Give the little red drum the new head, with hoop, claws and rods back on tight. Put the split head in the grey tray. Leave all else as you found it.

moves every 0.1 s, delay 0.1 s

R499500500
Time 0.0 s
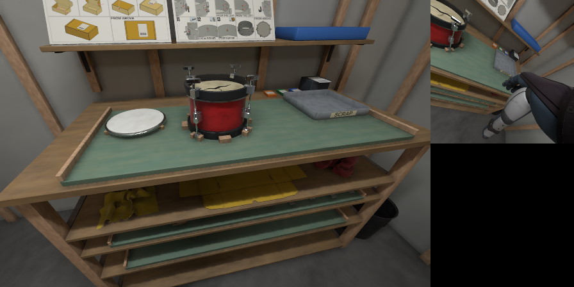C534 R590514315500600500520500598081t513490603i518589604m503590605r489590602l476588586e590502233 E511534

R499499500
R499496500e500497500
R498492500e500493500
R498489500e501489499
R499486500e501486499
R499482500e501483499
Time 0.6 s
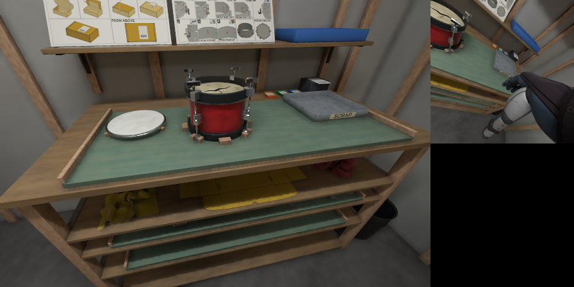C534 R590513315500600500520500598081t513490603i518589604m503590605r489590602l476588586e590502234 E511534

R499478500e501480500
R499475500e500477500
R499473500e499476501
R499472499e499476501
R498474500e499477501
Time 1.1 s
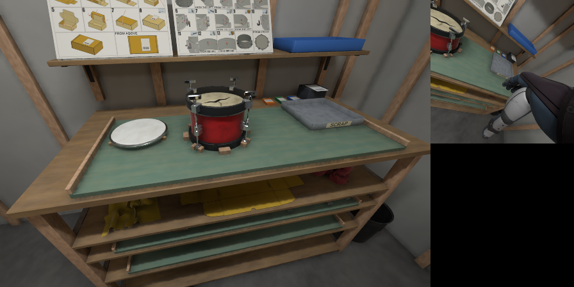C534 R590513315500600500520500598081t513490603i518589604m503590605r489590602l476588586e590502234 E511534

R498477500e500478500
R499478500e501479500
R499478500e501479499
R499478500e501478500
R498477500e500477500
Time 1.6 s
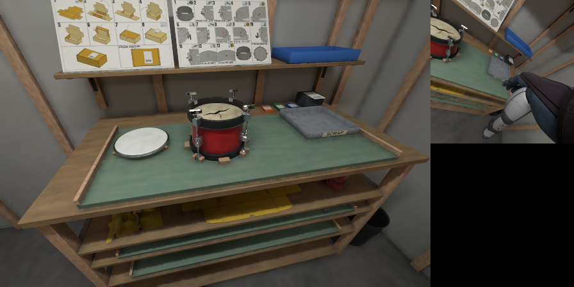C534 R590512315500600500520500598081t513490603i518589604m503590605r489590602l476588586e589502234 E511534

R498478500e501478499
R499477499e501478499
R499478499e501479499
R499478500e501479500
R498477500e500478500
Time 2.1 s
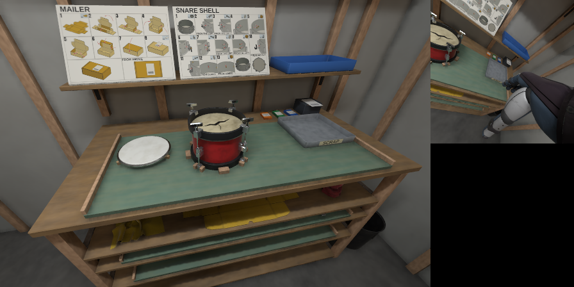C534 R590512314500600500520500598081t513490603i518589604m503590605r489590602l476588586e589502234 E511534

R499477500e500478500
R499477500e500479500
R499479500e501480500
R498479500e501479500
R498479500e501479499
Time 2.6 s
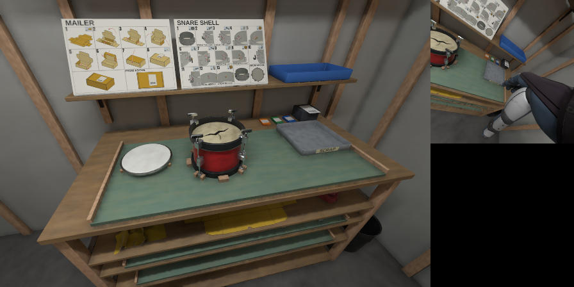C534 R590512315500600500520500598081t513490603i518589604m503590605r489590602l476588586e589502234 E511534

R498477500e500478500
R499477500e500479500
R499478500e501479500
R499478500e501479500
R498478500e501479499
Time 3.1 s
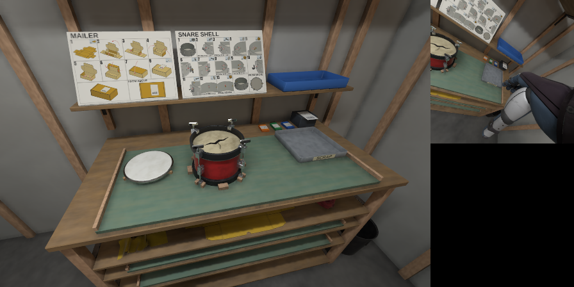C534 R590512315500600500520500598081t513490603i518589604m503590605r489590602l476588586e589502234 E511534

R498478500e501479499
R498477499e501478499
R499477499e501478499
R499477500e500478500
R499477500e500478500
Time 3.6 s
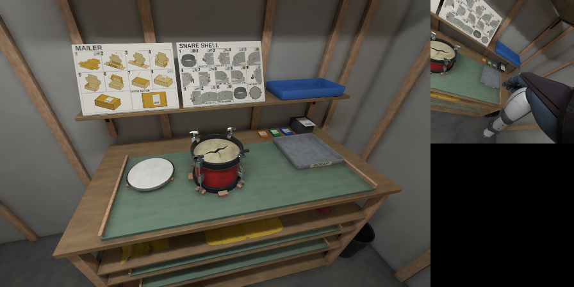C534 R590512314500600500520500598081t513490603i518589604m503590605r489590602l476588586e589502234 E511534

R498477500e500478500
R498479500e501479500
R498478500e501479500
R499478500e501479500
R499478500e501479499
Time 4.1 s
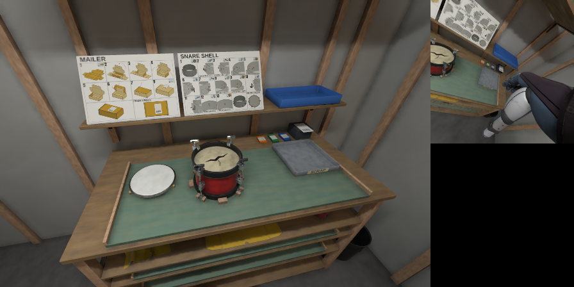C534 R590512315500600500520500598081t513490603i518589604m503590605r489590602l476588586e589502234 E511534

R498480500e501479499
R498481500e502480498
R498484500e503481498
R499487500e503486498
R499492499e502492499
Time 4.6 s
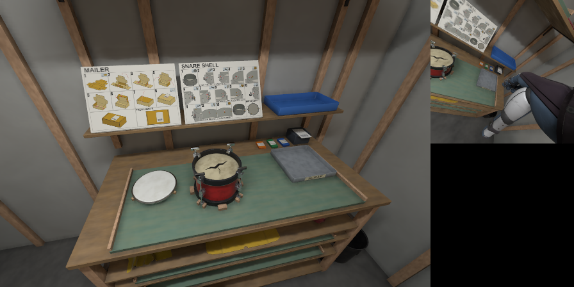C534 R589513315500600500520500598081t513490603i518589604m503590605r489590602l476588586e590502234 E511534

R499495500
hold
R498499500
hold
hold
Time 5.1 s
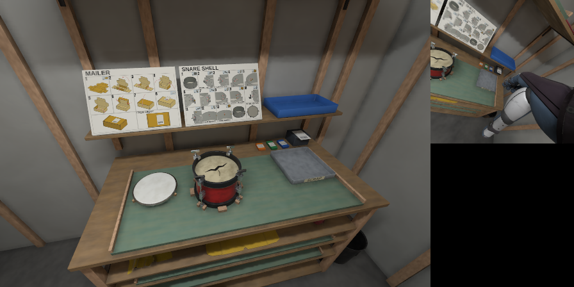C534 R590514315500600500520500598081t513490603i518589604m503590605r489590602l476588586e590502233 E511534

hold
B502498504
B509492513
B518485526
B527478539
B535472551
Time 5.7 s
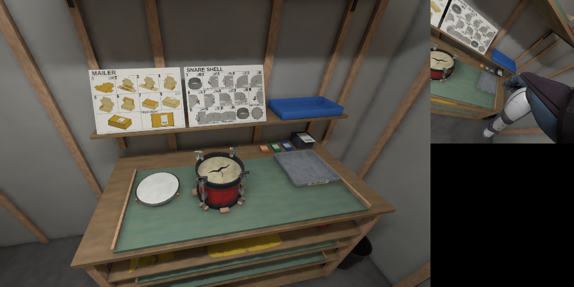C534 R590513315500600501520499598081t513490603i518589604m503590605r489590602l476588586e592503235 E511534

B542467560
B546464566
B549462570
B551461573
B551461573
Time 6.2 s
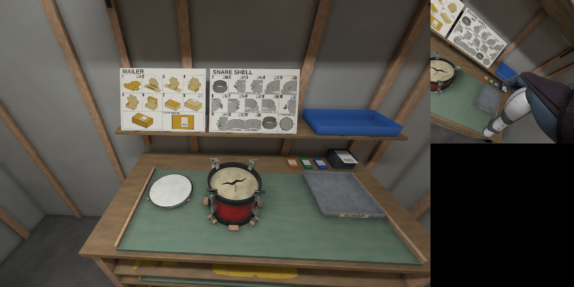C534 R590514315500600500520500598081t513490603i518589604m503590605r489590602l476588586e590502234 E511534

B548463570
B545465565
B540468558
B532474547
B524480536
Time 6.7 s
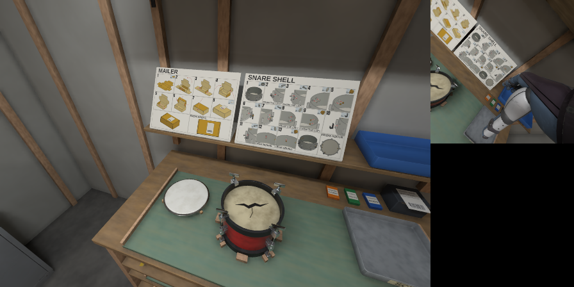C534 R589514315500600500520500598081t513490603i518589604m503590605r489590602l476588586e589502233 E511534

B516487524
B507494510
hold
hold
hold
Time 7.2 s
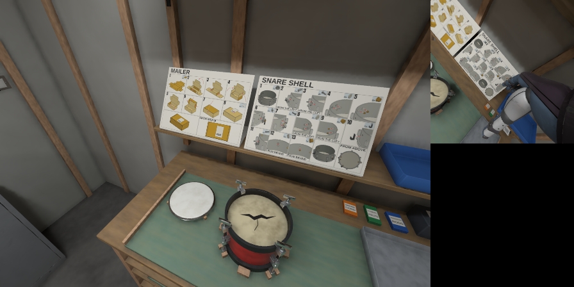C534 R589514314500600500520500598081t513490603i518589604m503590605r489590602l476588586e589502232 E511534

hold
hold
hold
hold
hold
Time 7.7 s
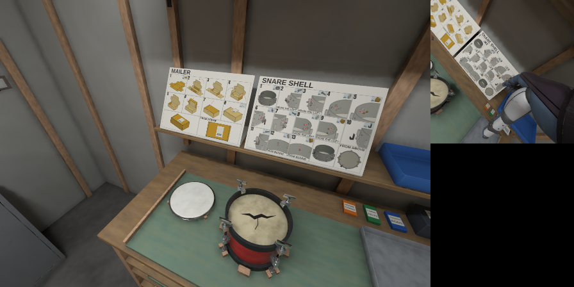C534 R590514315500600500520500598081t513490603i518589604m503590605r489590602l476588586e590502233 E511534

E495502
R499500500 E473509
E442520
E412531
E396537
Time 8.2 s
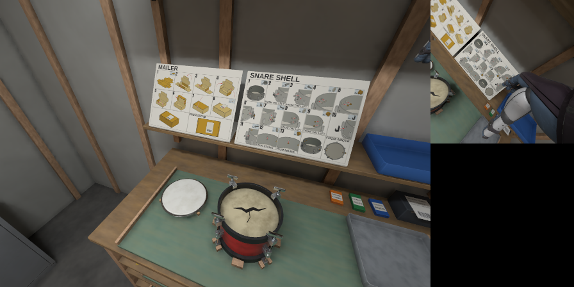C536 R581513323500600500511500599081t513490603i518589604m503590605r489590602l476588586e589502243 E506536

E400535
E424526
hold
hold
hold
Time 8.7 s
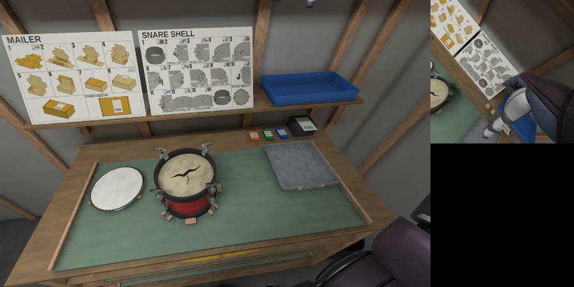C545 R529510353500600500465500594081t513490603i518589604m503590605r489590602l476588586e573498284 E479545

hold
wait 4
Rr500495501l500499500
Ri501500500m501500500r500472498l501485506
Ri502500500m502500500r501448478l504459500
Rr502453460l506447479
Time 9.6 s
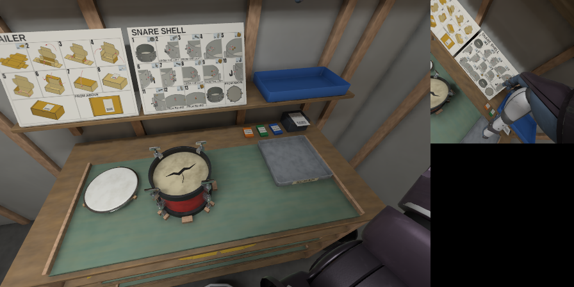C546 R526509354500600500463500593081t513490603i518589604m503590605r489581603l477584588e571498286 E478546

Rr501474458l504463462
Rr500493476l501485466
Rr500499493l501499484
Rr500500498l501500496
Rr501500498l501500498
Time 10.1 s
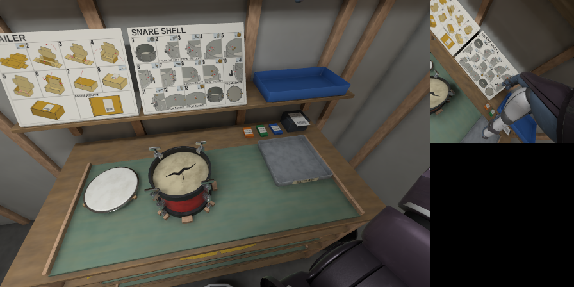C546 R526509354500600500463500593081t513489603i520589604m505590605r491533559l482532553e571498286 E478546

R497501500
R494505501500498499500r500500498
R489510503499497498500l500500499
R485515505498496497500e497507513
R482519506498495497500e497511517
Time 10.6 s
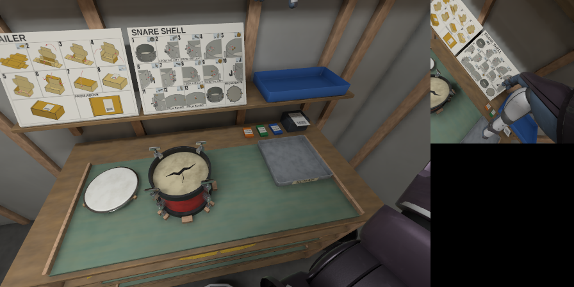C546 R524512355502600499460502592081t513489603i520589604m505590605r491533556l482532551e571498287 E478546

R479524507498493497500l500501499e496513519
R477528507498492497500e495514520
R474532507498491497500e494517522
R472536506498490497500e494521524
R470539505498489498500e494524526
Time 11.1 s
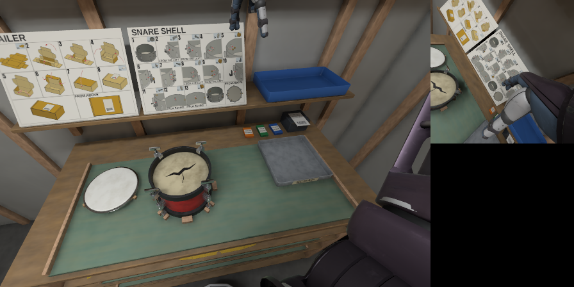C546 R513526358508600496449508586081t513489603i520589604m505590605r491533556l482533550e568504297 E478546

R470541503498488499500e495528526
R471543501498488500500e496531525
R472544499498489501500e497535523
R473545496498489502500e497539522
R476544495499489503500e499541519
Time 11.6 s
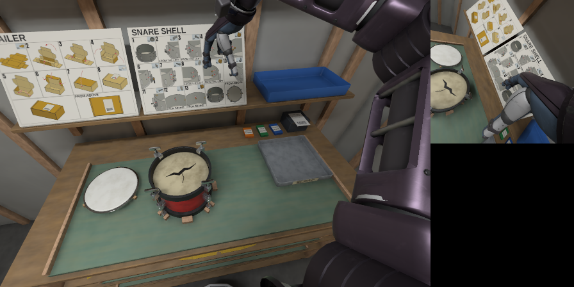C546 R499548360510599494433511573081t513489603i520589604m505590605r491533556l482533550e565519310 E478546

R479542494499490505500e501543516
R482541492499492506500e503545513
R485539491500493507500e503547510
R488537492501495507500e506548505
R492535492501496508500e508547501
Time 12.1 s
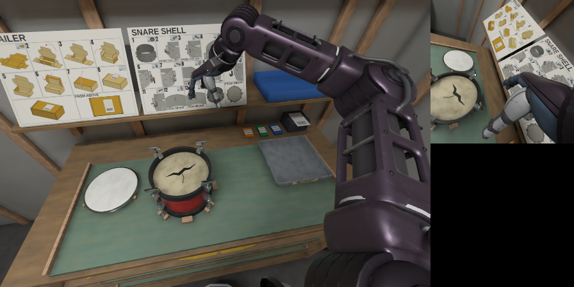C546 R489569357502600494421505562081t513489603i520589604m505590605r491533556l482533550e565541318 E478546

R496532492501498508500
R501529493502499508500e512543492
R504527494503501507500e512545490
R508525495503502506500e512543487
R511522496504503506500e513534485
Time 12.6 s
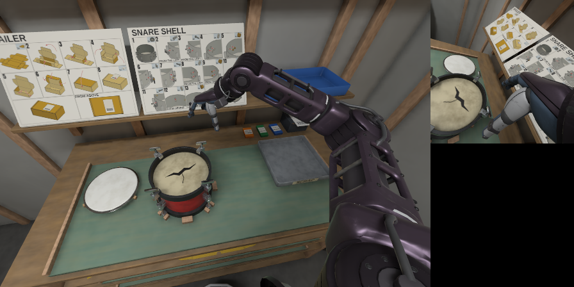C546 R489585354489599498421492560081t513489603i520589604m505590605r491533556l482533550e569563316 E478546

R513519496504504505500e515532482
R515517496504505504500e514527482
R516515497504505503500e514524481
R517513497505505502500e514520481
R517512498505505501500e513515482
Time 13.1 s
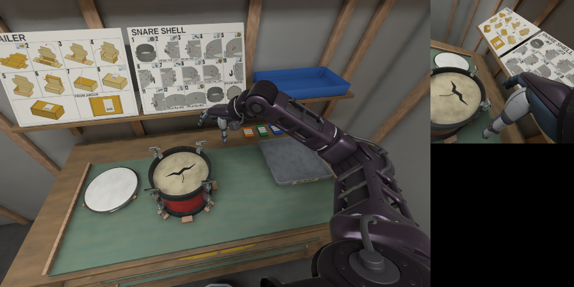C546 R496594354481598506426481565081t513489603i520589604m505590605r491533556l482533550e576578307 E478546

R516510498504504500500e513513483
R515507498504504500500e511510484
R513506497504504500500e510509485
R511504497504503500500e509506487
R510504498503502499500e507504490
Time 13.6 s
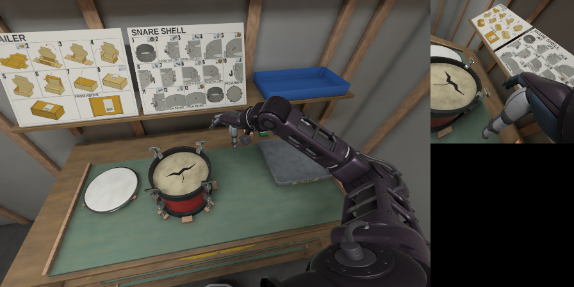C546 R504598353481597515432476569081t513489603i520589604m505590605r491533556l482533550e582585299 E478546

R508503499502502499500e506503492
R504502499e504502495
R502500499501501500500
hold
hold
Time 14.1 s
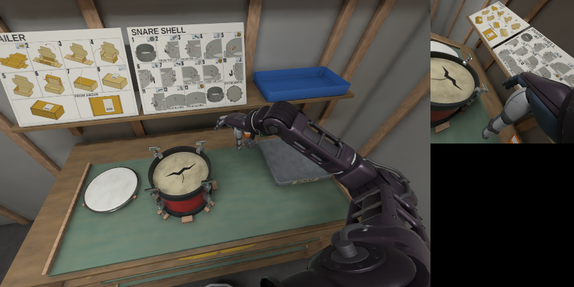C546 R508599353482597519433474570081t513489603i520589604m505590605r491533556l482533550e584586295 E478546

hold
hold
hold
R498499498
R497499498
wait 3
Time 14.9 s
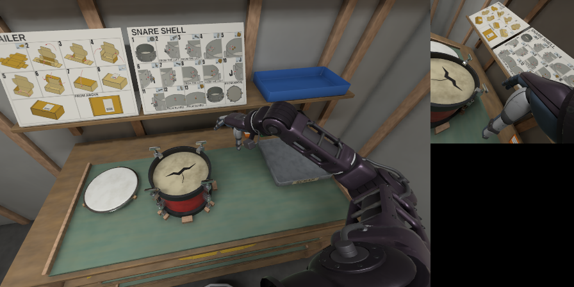C546 R507599353482597519433474570081t513489603i520589604m505590605r491533556l482533550e584586296 E478546

B498500500
B492502500
B485504500
B485503500
hold
